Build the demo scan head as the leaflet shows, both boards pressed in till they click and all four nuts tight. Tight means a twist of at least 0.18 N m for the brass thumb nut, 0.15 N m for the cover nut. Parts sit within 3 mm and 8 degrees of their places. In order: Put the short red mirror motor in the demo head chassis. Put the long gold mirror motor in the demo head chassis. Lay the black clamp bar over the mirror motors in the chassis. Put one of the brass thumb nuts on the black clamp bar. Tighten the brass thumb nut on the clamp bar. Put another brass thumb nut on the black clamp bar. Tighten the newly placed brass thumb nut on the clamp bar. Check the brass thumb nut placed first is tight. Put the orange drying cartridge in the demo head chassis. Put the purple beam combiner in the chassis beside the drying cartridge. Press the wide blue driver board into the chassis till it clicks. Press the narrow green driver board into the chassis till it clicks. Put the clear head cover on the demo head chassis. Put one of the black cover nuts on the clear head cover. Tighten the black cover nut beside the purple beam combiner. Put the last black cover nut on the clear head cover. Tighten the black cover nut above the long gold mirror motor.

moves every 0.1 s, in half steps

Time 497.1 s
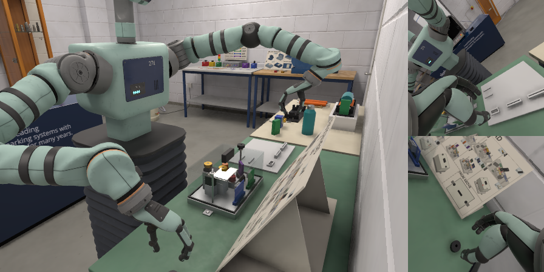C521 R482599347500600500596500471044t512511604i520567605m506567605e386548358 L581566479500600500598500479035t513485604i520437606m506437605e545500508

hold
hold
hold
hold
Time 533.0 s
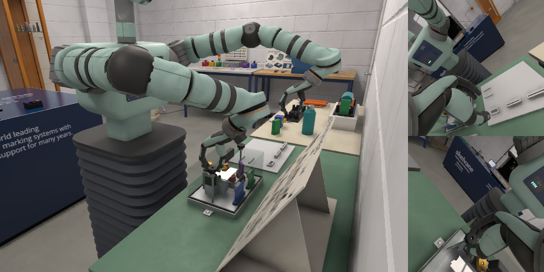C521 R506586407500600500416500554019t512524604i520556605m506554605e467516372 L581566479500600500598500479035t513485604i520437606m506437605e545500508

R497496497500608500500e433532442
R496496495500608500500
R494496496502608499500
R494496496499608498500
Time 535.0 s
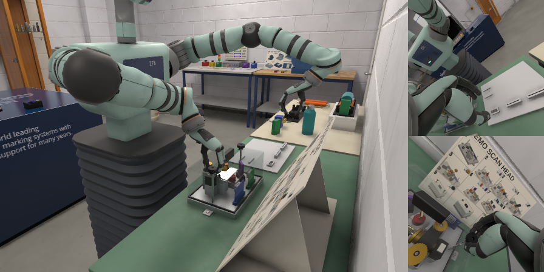C521 R505586407500600501570501429018t514524604i520555605m505555606e453516361 L581566479500600500598500479035t513485604i520437606m506437605e545500508

R498496501496552501500
hold
hold
hold
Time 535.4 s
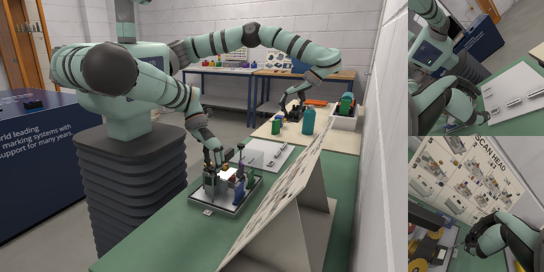C521 R506586407499600500560501420018t514524604i520555605m505554606e459514365 L581566479500600500598500479035t513485604i520437606m506437605e545500508

hold
Rt500505499i500497500m500496499
Rt500501500i500499500m500499500
Rt500499500i500501500m500501500
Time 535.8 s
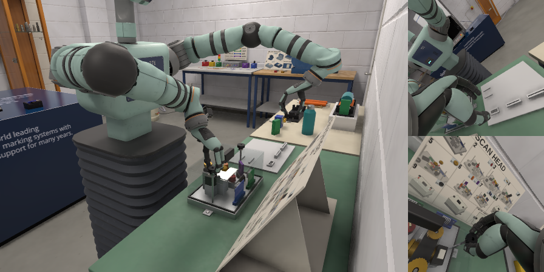C521 R506586407499600500560500420020t514523605i520555605m505555606e459514365 L581566479500600500598500479035t513485604i520437606m506437605e545500508

Rt500498500i500502500m500502500
Rt500498500i500502500
Rt500497500i500503500m500502500
Rt500494500i500506500m500507499
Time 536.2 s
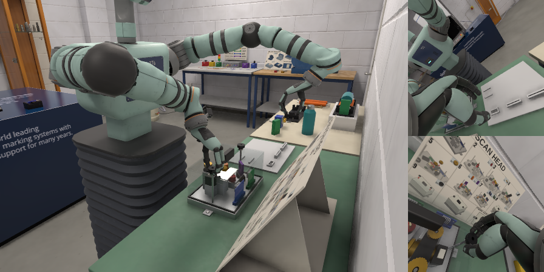C521 R505586407499600500560500420025t513520605i520559605m505557606e459514365 L581566479500600500598500479035t513485604i520437606m506437605e545500508

hold
Rt499496500m501505499
hold
hold
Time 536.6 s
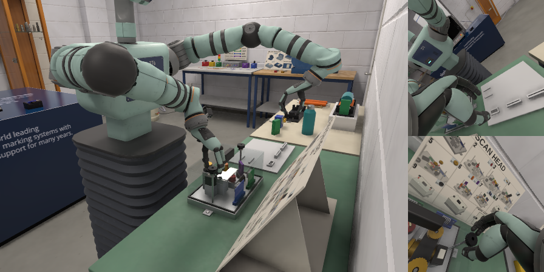C521 R505586407499600500560500420035t513516605i520563605m505563605e459514365 L581566479500600500598500479035t513485604i520437606m506437605e545500508

hold
R496498501502480499500
R496498501502438499500
R494498500500406500500
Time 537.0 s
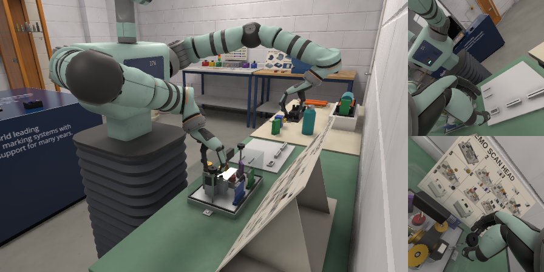C521 R505586408499600501581502442035t513516605i520563605m506564605e453517361 L582567479500600500598500479035t513485604i520437606m506437605e545500508

R491498499499396498500e408510453
R493498498501392497500e411492463
R496498500502392499500
R497496499502400499500
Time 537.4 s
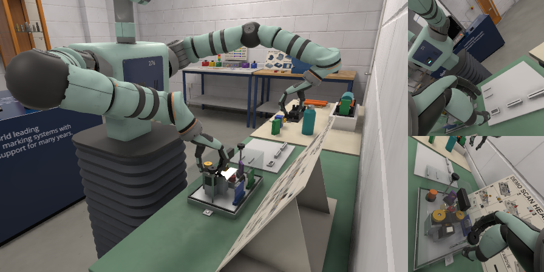C521 R504587407498600499598502518035t513516605i520563605m506564605e436516353 L581566479500600500598500479035t513485604i520437606m506437605e545500508

R500496500504416499500e490448502
R502496499504430499500
R503494497502436499500
R504494499500434500500e511512502
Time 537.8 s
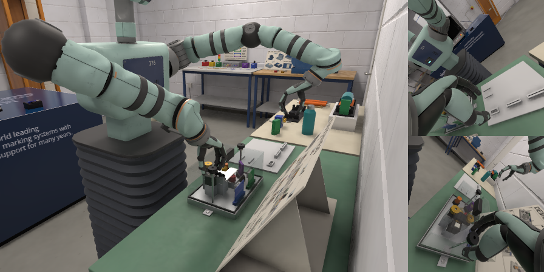C521 R505586406499600499575502566035t513516605i520563605m506564605e436505354 L581566479500600500598500479035t513485604i520437606m506437605e545500507

R502496499500432500500
R498496501502426499500
R498496501502412499500
R501498502502400499500
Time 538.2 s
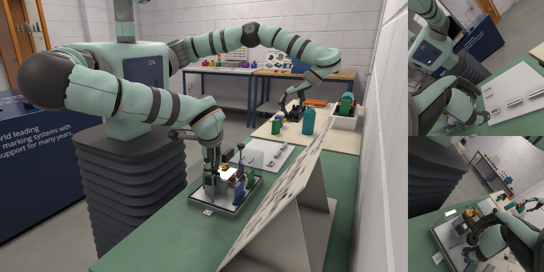C521 R505586406500600499522501598035t513515605i520563605m506564605e439517354 L581566479501600500598500479035t513485604i520437606m506437605e545500507

R503498503500394500500
R501498504500394500500
R501496504498394501500e584508548
R501496504498394501500
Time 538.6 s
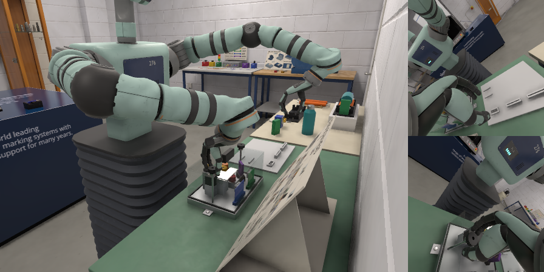C521 R506586407501600501444500583035t513515605i520563605m506564605e454523362 L581567479500600500598500479035t513485604i520437606m506437605e545500508

R500498504496394501500
R499498503496394500500e566490557
R499498503497394499500
R499496503497392499500e545486547
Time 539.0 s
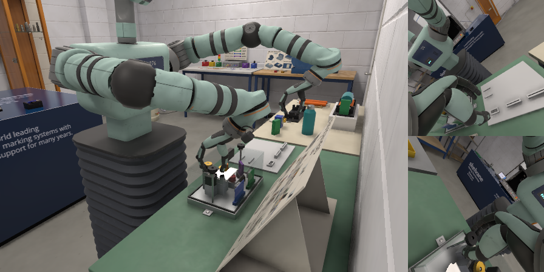C521 R506586407500600502404500526035t513515605i520563605m506564605e467522373 L582566479500600500598500479035t513485604i520437606m506437605e545500508

R497496503496394500500
R496498501495394498500
R496498501497394497500e516484520
R496498501497394499500e508480510
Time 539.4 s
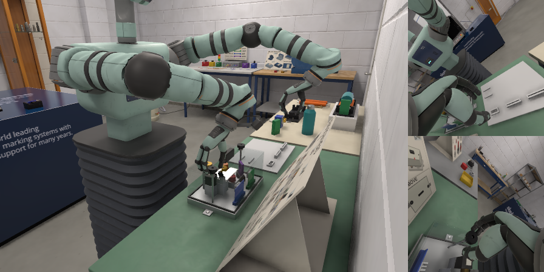C521 R506586408500600501421501439035t513515605i520563605m506564605e472519378 L582566479500600500598500479035t513485604i520437606m506437605e545500508

R496496500497394499500e496494495
R494498500499394498500
R495498498500396500500
R494498496500398500500
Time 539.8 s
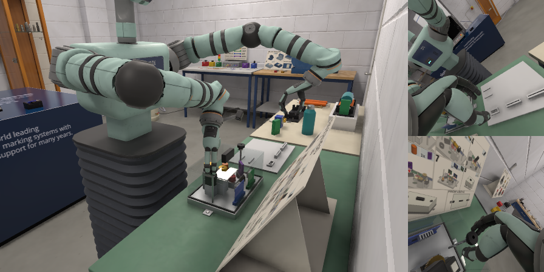C521 R506586408499600501490501401035t513515605i520563605m506564605e469522374 L581566479500600500598500479035t513485604i520437606m506437605e545500508

R495498498499402498500
R497498499499410498500e419640466
R497498497499440498500
hold
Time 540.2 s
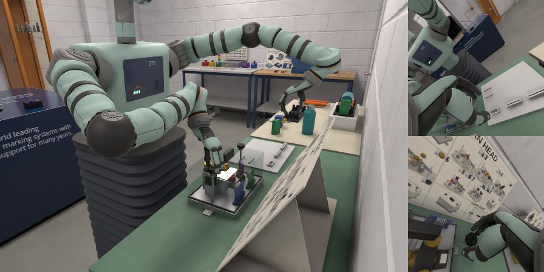C521 R505586407499600501544501410035t513515605i520563605m506564605e455545367 L581566479500600500598500479035t513485604i520437606m506437605e545500508

R497500499e489526504
R499500503500500500500e495516504
R499498503
hold
hold
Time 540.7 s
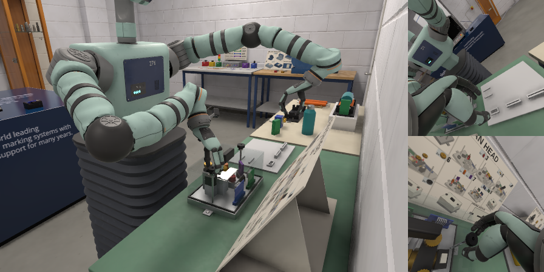C521 R505586407500600501544501410035t513515605i520563605m506564605e453547367 L581566479500600500598500479035t513485604i520437606m506437605e545500508

hold
hold
hold
hold
